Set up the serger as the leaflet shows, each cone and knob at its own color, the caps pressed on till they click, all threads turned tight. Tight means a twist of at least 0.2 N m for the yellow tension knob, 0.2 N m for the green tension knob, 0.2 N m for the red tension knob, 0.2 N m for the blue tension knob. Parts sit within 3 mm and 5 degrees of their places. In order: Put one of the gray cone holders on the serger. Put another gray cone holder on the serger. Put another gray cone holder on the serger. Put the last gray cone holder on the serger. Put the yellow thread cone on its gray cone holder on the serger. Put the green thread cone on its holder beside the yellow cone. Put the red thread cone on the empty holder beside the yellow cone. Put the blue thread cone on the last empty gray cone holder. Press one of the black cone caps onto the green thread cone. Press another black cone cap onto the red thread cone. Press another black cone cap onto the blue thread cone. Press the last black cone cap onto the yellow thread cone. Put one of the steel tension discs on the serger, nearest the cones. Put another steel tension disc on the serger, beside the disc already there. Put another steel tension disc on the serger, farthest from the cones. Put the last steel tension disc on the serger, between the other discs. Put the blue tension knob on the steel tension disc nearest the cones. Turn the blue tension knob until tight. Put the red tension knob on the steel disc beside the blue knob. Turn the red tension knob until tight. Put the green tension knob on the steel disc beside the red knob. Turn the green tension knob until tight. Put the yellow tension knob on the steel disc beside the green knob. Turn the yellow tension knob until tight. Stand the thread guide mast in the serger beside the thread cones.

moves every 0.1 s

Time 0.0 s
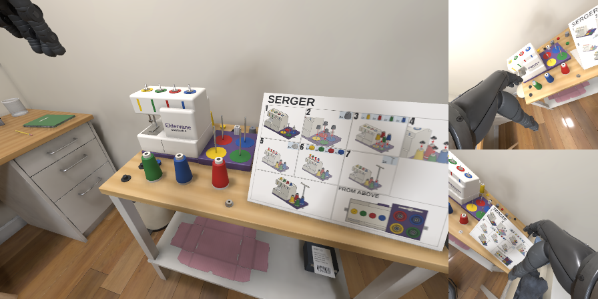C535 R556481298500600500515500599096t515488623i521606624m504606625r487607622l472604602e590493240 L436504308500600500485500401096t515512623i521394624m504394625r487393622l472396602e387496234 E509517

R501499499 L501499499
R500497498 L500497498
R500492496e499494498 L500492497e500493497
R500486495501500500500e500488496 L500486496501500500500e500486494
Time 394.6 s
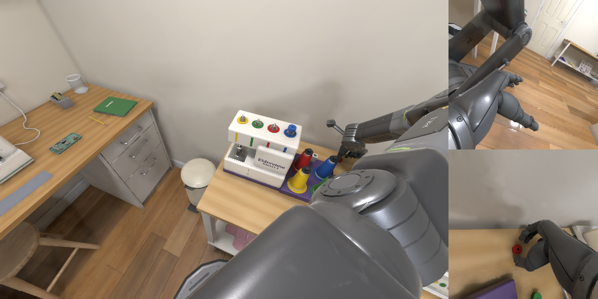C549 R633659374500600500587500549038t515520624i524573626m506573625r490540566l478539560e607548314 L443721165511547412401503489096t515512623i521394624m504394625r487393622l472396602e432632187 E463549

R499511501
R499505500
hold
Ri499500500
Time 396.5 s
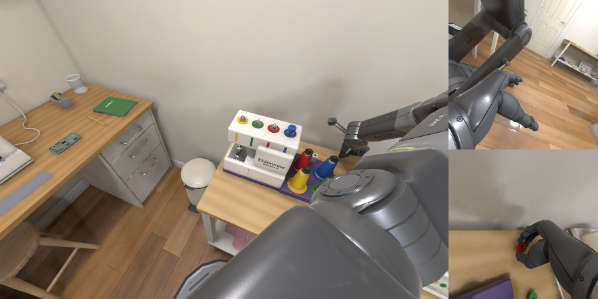C549 R633651373501600500585499552018t515531624i524565625m506564624r490540560l479540554e609542311 L443721164511547412401503489096t515512623i521394624m504394625r487393622l472396602e432632187 E463549

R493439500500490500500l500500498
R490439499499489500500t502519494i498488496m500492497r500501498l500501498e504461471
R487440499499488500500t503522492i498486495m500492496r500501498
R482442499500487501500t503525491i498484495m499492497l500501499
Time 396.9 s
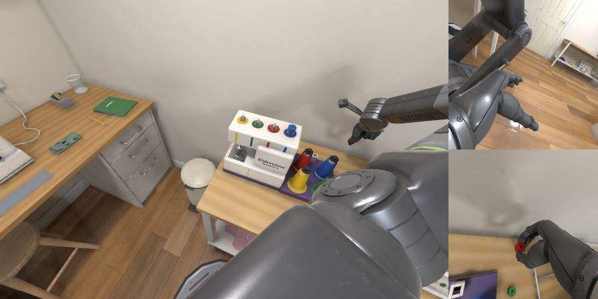C549 R630628373501600500577500564018t514530624i524565625m506562624r490541557l478541552e610526300 L443721165511547412401503489096t515512623i521394624m504394625r487393622l472396602e432632187 E463549

R476444498500486501500r500501499l500501499
R468449497500486500500r500501499
R460455496500486500500t505524491i497484494m500492497
R452464495500486500500
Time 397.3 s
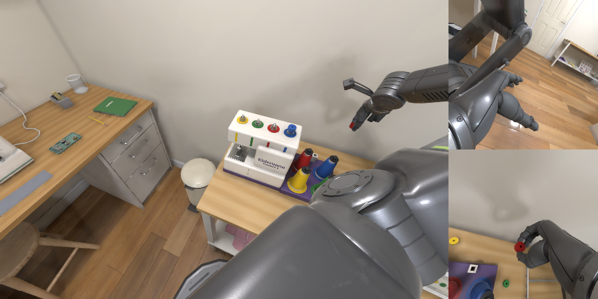C549 R618608372501600500563499577017t513532623i525565626m505561624r490542556l478542551e608513290 L443721165511547412401503489096t515512623i521394624m504394625r487393622l472396602e432632187 E463549

R446474495499486501500
R442482494499485501500
R440484494500485501500
R441485494500486500500t506520493m500494498r499501499
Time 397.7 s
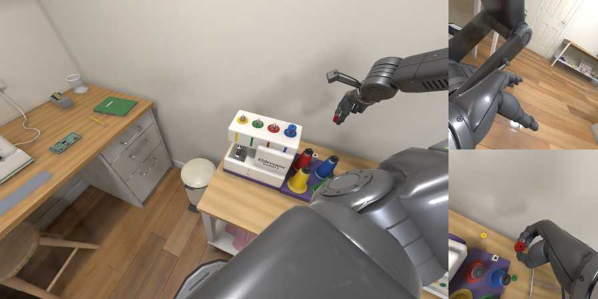C549 R597599370500600500547500588017t514532623i524566625m505561624r490542556l478542551e606507286 L443721165511547412401503489096t515512623i521394624m504394625r487393622l472396602e433632187 E463549

R441484494500486500500t505519494i497485495m500495498
R441485494500486500500t505521493i497484495
R441485494500487501500t505524491i497482494m500494497
R440485495500488501500
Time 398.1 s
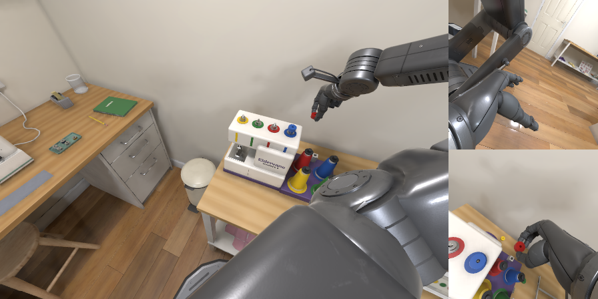C549 R574593368501600500530499596017t515531624i524566626m505561624r489543556l478542551e604506287 L443721165511547412401503489096t515512623i521394624m504394625r487393622l472396602e433632187 E463549

R440486495499488501500
R440490494500489500500
R440497494500490500500e494507529
R450505495500492500500
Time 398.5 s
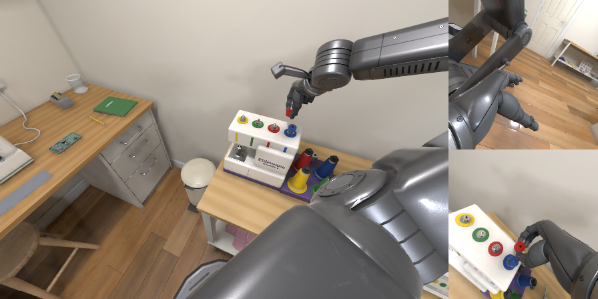C549 R551589365501600500515500599017t515531624i524566626m505561623r489543556l478542551e603508296 L443721165511547412401503489096t515512623i521394624m504394625r487393622l472396602e433632187 E463549

R469514498500494501500
R486515499500497501500
Rt504516494i497485495m501498499
Rt504515495i497486495
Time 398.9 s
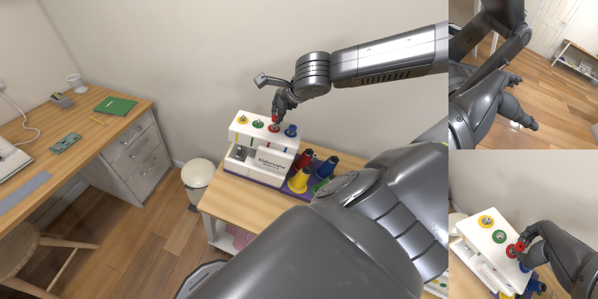C549 R543594364500600500510500600017t515531624i524566626m506561623r489543556l478542551e602512302 L443721164511547412401503489096t515512623i521394624m504394625r487393622l472396602e433632187 E463549

hold
Rt503516495
hold
hold
hold
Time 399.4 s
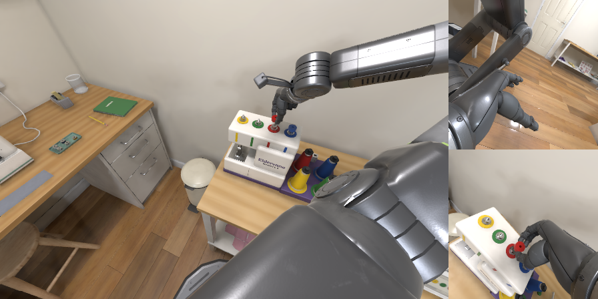C549 R543594364500600500510500600018t516530624i524566625m506561623r489543556l478542551e602512303 L443721165511547412401503489096t515512623i521394624m504394625r487393622l472396602e433632187 E463549

Rm500499500
R499500500
R500501500500500502500
R501501500501500504500
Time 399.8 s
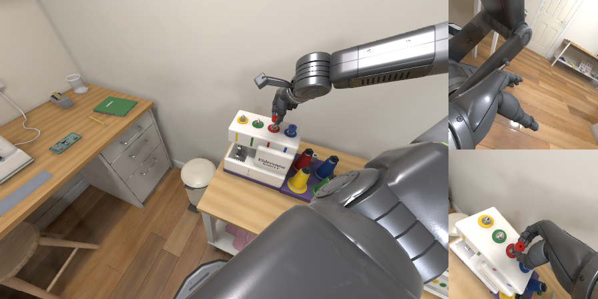C549 R544595364499600500510500600018t516530624i524566625m506562624r489543556l478542551e602512302 L443721165511547412401503489096t515512623i521394624m504394625r487393622l472396602e433632187 E463549

R502501500501500505500
R501501500501500505500
R500501500500500504500
R499500500
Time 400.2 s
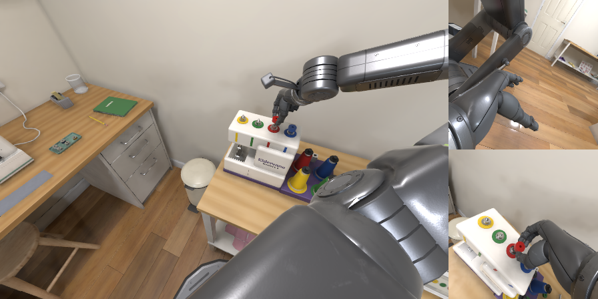C549 R544595364492600501510500600018t516530624i524566625m506562624r489543556l478542551e604513299 L443721165511547412401503489096t515512623i521394624m504394625r487393622l472396602e433632187 E463549

hold
hold
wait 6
R498500501
hold
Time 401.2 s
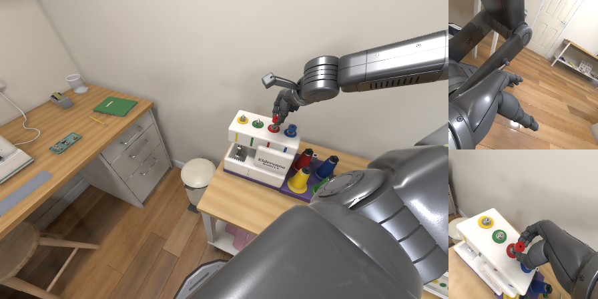C549 R544595364492600501510500600018t516530624i524566625m506562624r489543556l478542551e604512299 L443721165511547412401503489096t515512623i521394624m504394625r487393622l472396602e433632187 E463549

hold
hold
R499499500501500499500
R498500500
R498503500501500499500t502516495
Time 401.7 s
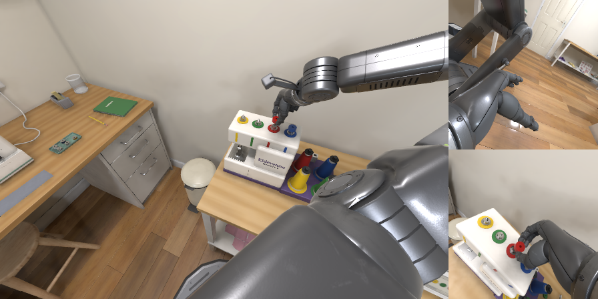C549 R544596364493600502510499600018t516530624i524566625m506562624r489543556l478542551e604513299 L443721165511547412401503489096t515512623i521394624m504394625r487393622l472396602e433632187 E463549

R498506500
R499508500
R499508500
hold
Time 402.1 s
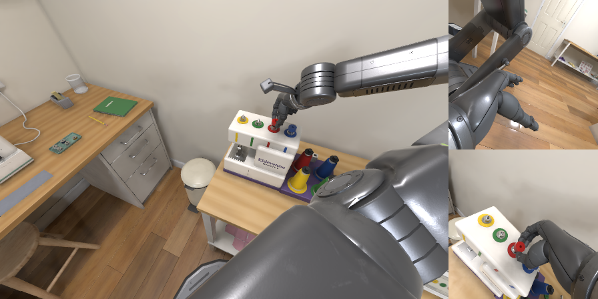C549 R544598364493600502510498600018t515531624i524566625m506562624r489543556l478542551e605515301 L443721165511547412401503489096t515512623i521394624m504394625r487393622l472396602e433632187 E463549

R498501500
Rt503518494i498486495m500497499
Rt503516495i498486496m500498500
hold
R497500500499500497500t504525491i498482494m500494498
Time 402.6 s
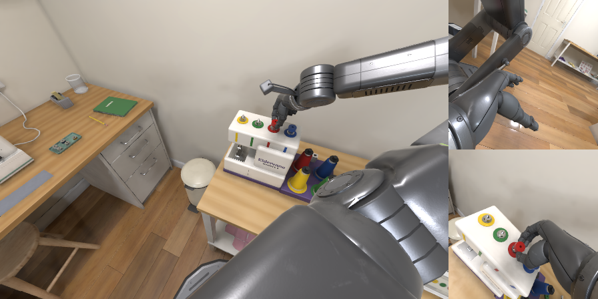C549 R544599364493600502510498599018t515531624i523565625m506562624r489543556l478542551e605515301 L443721165511547412401503489096t515512623i521394624m504394625r487393622l472396602e433632187 E463549

R494500501498500494500t505531487i497479492m500491496
R493501502497510493500t505530488
R494500502498528496500t506530487i497478492e492522533
R494500501499542499500t508535484i497477491m499489495e489533541
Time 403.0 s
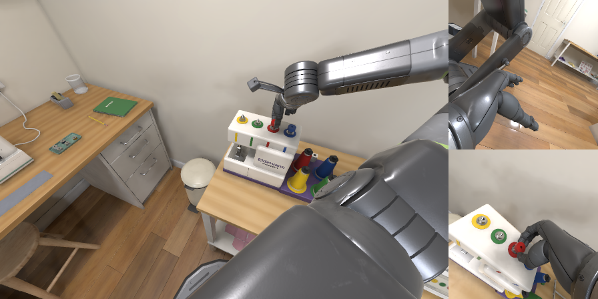C549 R543599365500600500532500595017t511531623i524564625m506562624r489543556l478542551e602519309 L443721165511547412401502489096t515512623i521394624m504394625r487393622l472396602e432632188 E463549

R495500501500544500500t510537481i497477490m499487494e486536541
R497500501500540500500t512535484i497479491m499488495e479515533
R498500501500538500500t513531486i497481492m500490495e469487526
R497500502500544500500t514528488i495482493m500491496
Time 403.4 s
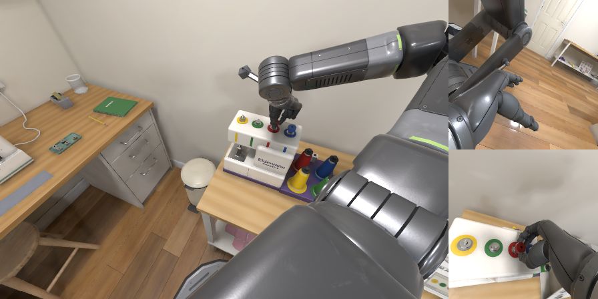C549 R543599364500600500577500564015t509532623i525563625m506561624r489543556l478542551e594525323 L443721165511547412401503489096t515512623i521394624m504394625r487393622l472396602e432632188 E463549

R496500502500551500500t514526490i495484494m500493497
R496500502500541500500t513525491m500494498
hold
hold
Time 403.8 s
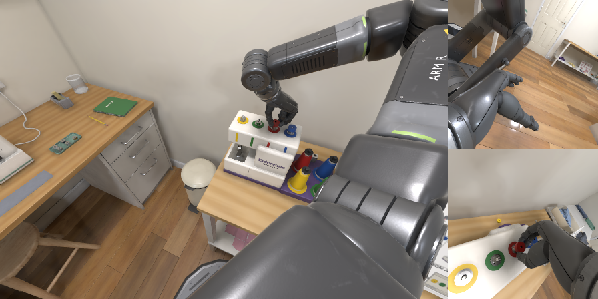C549 R543599364500600500597500526017t514531624i522565625m505561624r489543556l478542551e582519330 L444721165511547412401503489096t515512623i521394624m504394625r487393622l472396602e433632188 E463549

hold
Rt509527489i498480493m501493497
Rt505517494i499488496m500496498
Rt501503500i500498500m500499500
R497500504501498500500t500499500i500501500m500501500
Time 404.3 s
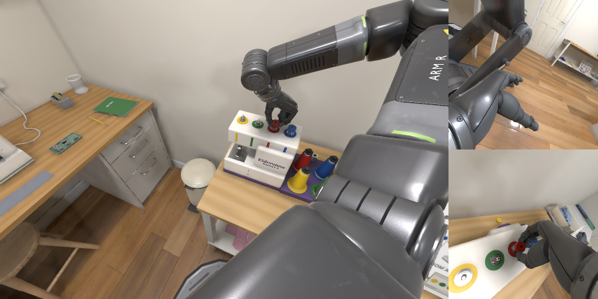C549 R543599364500600500597500526019t514530624i523567625m505562624r489543556l478542551e582519330 L443721165511547412401503489096t515512623i521394624m504394625r487393622l472396602e433632188 E463549

R497500504501497500500t500498500i499501500m500502500
R497500503500490501500t501498500i499502500m500502500
R498500502500473501500t501498500i500502500m500502500e520507488
R499500501500458500500t501494500i500505500m500504500r500498502l500499502
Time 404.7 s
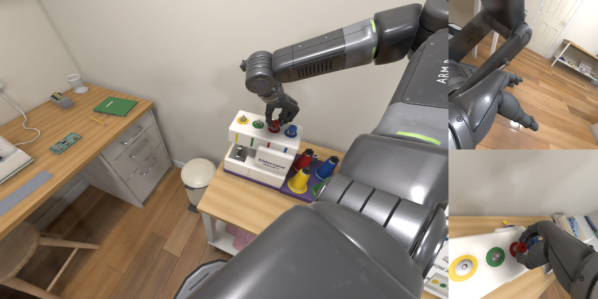C549 R543599364500600500588500547025t514528624i522569625m505566625r489543556l478542551e586520327 L444721164511547412401503489096t515512623i521394624m504394625r487393622l472396602e433632187 E463549

R499499500501453500500i501504500m501505500r500499503l501498503e538515474
R499499499500455500500t500497500i501501500r500498507l501498506e536511471
R499499499500456500500i501498500l501499503e529496466
R498499500500456500500r500500503
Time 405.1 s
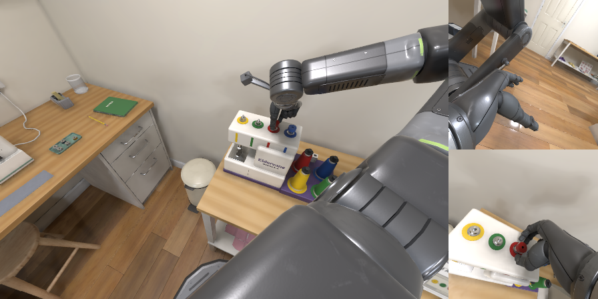C549 R543599364500600500544501590032t514523624i523571625m506571625r490540562l478540556e599524317 L443721164511547412401502489096t515512623i521394624m504394625r487393622l472396602e433632187 E463549

R499499500500454500500t501500500r500500502l500500502
R500499500500452500500r500500502e509469458
R500499500500452500500r500499503
R500499500500457500500r500500502l501500502
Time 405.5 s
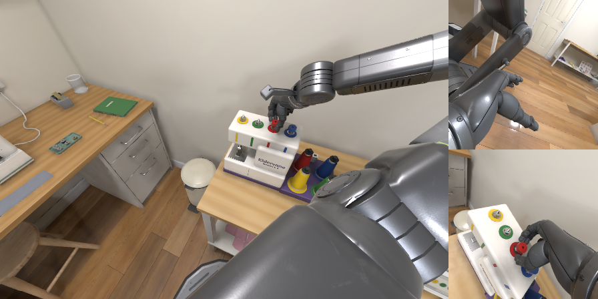C549 R543599364500600499482501598032t515523624i524570625m506571625r490540565l478539558e603513302 L443721165511547412401503489096t515512623i521394624m504394625r487393622l472396602e433632187 E463549

R500499500500462500500e486470486
R500499502501473500500r500500501
R499498502501486500500
hold
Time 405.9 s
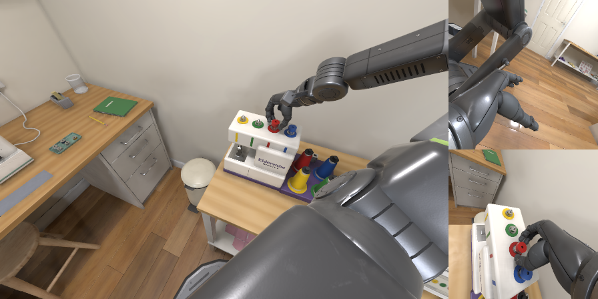C549 R543599364500600500452500588032t515523624i524570625m506571625r490540566l479539559e598504299 L443721165511547412401503489096t515512623i521394624m504394625r487393622l472396602e433632187 E463549

R498499500
hold
Rt500502500i500497500m500497500
R498500501500501500500t500508500i500495500m500492500
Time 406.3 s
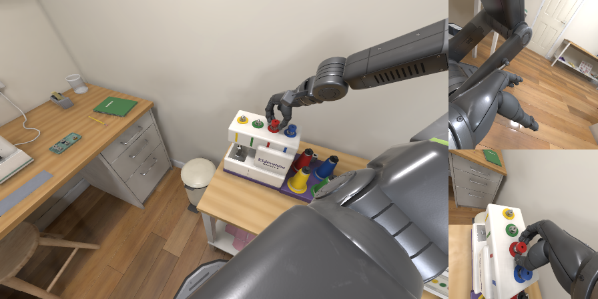C549 R543599364500600500452500588029t515524624i524569625m506569625r490540566l479539559e598504299 L443721165511547412401503489096t515512623i521394624m504394625r487393622l472396602e433632187 E463549

R498500501500502500500t500509500i500495500m500496500
R498499501500503500500t500503500i500495500m500496500
R498499500500503500500t500506498i500496499m500496499r500500499
R498500501500503500500t502523492i498488496m500488495r500500497l500500498
